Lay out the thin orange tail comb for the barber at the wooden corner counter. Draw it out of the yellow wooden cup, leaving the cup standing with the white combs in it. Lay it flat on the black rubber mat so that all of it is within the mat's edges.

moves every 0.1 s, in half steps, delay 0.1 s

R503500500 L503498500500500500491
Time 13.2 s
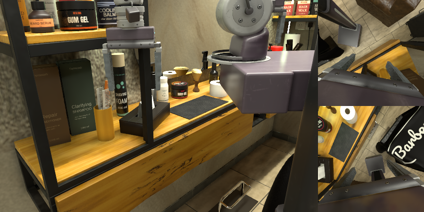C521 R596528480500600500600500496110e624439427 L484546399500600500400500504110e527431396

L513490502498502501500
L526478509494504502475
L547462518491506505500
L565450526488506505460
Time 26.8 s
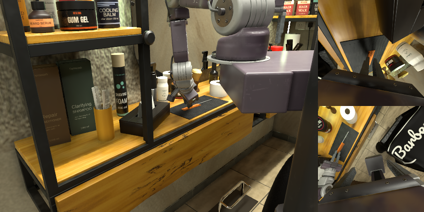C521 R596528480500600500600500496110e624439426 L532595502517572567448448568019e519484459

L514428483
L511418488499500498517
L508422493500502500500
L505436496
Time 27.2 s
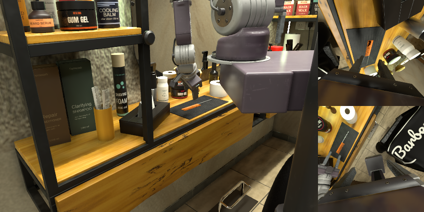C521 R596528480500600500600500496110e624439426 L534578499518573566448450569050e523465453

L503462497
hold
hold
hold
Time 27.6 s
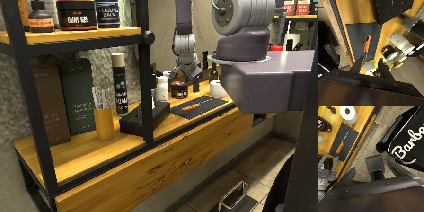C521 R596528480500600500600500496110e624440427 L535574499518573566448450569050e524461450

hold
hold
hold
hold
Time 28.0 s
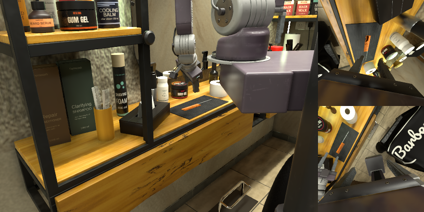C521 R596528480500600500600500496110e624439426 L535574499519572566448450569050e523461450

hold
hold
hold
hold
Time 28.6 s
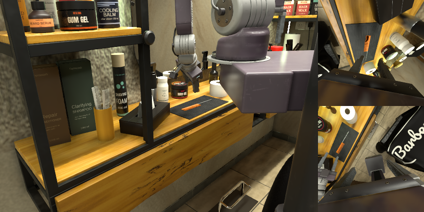C521 R596528480500600500600500496110e624439426 L535574499519572566448450569050e523461450

done
